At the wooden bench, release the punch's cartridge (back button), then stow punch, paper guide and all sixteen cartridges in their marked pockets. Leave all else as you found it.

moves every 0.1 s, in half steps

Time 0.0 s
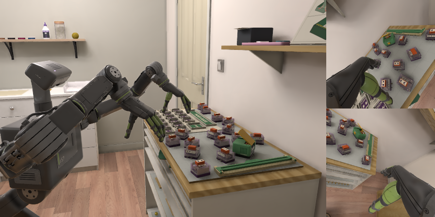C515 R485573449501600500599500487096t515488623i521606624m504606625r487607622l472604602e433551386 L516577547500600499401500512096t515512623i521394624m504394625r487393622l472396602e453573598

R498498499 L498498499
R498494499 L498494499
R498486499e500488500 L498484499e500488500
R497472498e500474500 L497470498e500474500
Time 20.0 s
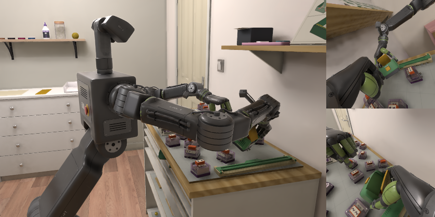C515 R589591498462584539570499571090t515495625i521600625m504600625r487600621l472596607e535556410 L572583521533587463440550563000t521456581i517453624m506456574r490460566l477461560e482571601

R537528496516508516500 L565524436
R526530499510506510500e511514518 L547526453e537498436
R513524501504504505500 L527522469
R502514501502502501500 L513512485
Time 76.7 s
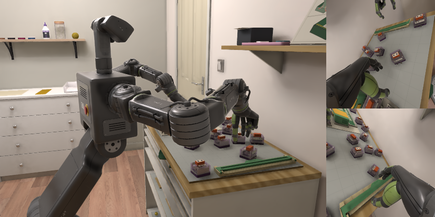C515 R574583475501600501566498575066t515506625i524587625m506588625r490540566l479539559e517545393 L526593554500600501411500545063t515492624i524414626m507414625r490460566l478461560e458533625

L534506404498524499500
L532508408499522497500
L527512421499518497500
L521516438500516500500
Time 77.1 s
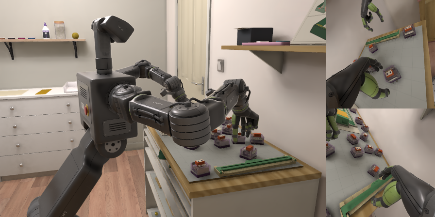C515 R574584475501600501566498575066t515506625i524587625m506588625r490540566l479539559e517545393 L533595535500600500419500559063t515492624i524414626m507414625r490460566l478461560e474534614

L513518461500510500500
L505516480498504499500
L499510495498502499500
hold
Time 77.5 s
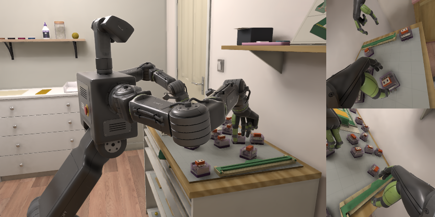C515 R574584475501600501566498575066t515506625i524587625m506588625r490540566l479539559e517545393 L535598529500600500423500563063t515492624i524414626m507414625r490460566l478461560e479537610

hold
L497498501
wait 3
L496498502
hold
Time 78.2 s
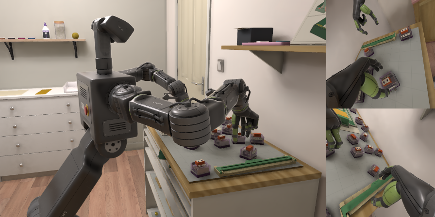C515 R574584475501600501566498575066t515506625i524587625m506588625r490540566l479539559e517545393 L535599529500600500423500564063t515492624i524414626m507414625r490460566l478461560e479537610

hold
hold
L497510501
L496524502e504508498
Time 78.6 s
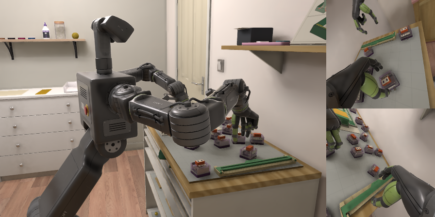C515 R574584475501600501566498575066t515506625i524587625m506588625r490540566l479539559e517545393 L535600529500600500423500563063t515492624i524414626m507414625r490460566l478461560e479538610

L496534502501500498500
L497536501
L497532501
L497522501
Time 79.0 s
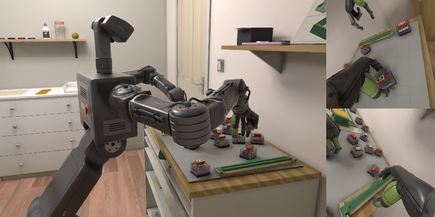C515 R574584475501600501566498575066t515506625i524587625m506588625r490540566l479539559e517545393 L535608529501600500423500563063t515492624i524414626m507414625r490460566l478461560e480541609

L497510501
hold
hold
L497498501500498500500t500494500i500504499m500506500
Lt500489500i500510499m500512500
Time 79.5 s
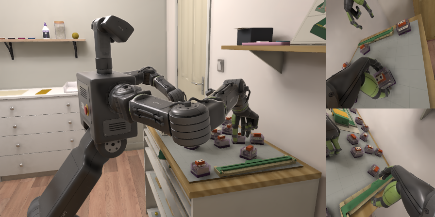C515 R574584475501600501566498575066t515506625i524587625m506588625r490540566l479539559e517545393 L535609529501600501422500563061t515491624i524415626m507415625r490460566l478461560e480542609

L497498501500496500500t500495500i500506500m500507500
Lt500491499i500504500m500504499r500500499l500500499
L497498501500496500500t501479496i499508499m499508498r500500497l501500497
Lt503466491i498515497m499514496
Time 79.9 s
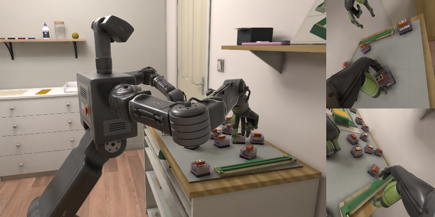C515 R574584475501600501566498575066t515506625i524587625m506588625r490540566l479539559e517545393 L535609529501600501421500561049t515485624i524421625m507421625r490460565l478461559e480543609

L497496501500496500500t503466490i498516497m499516495r500500497l501499497
L497490501t503466491i499518497m500518495r500500497l501499497
L496474502500498500500t502469492
L496456511500498500500t502471493i499516497m500516496r500500497l500500498
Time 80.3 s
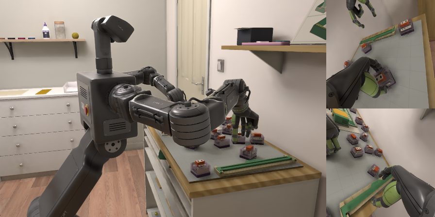C515 R574584475501600501566498575066t515506625i524587625m506588625r490540566l479539559e517545393 L535607529500600501420500559046t515483624i524422625m507422625r490460561l479460555e480542609

L491436532501494498500t502475494i499512498m499512497l500500498
L486424557501490498500t501479496i499510499m499510498r500499497l500500498e455448534
L481434581502488501500t501482497i499508499m499509498l500499498
L478452598502484501500t501484497m500508498
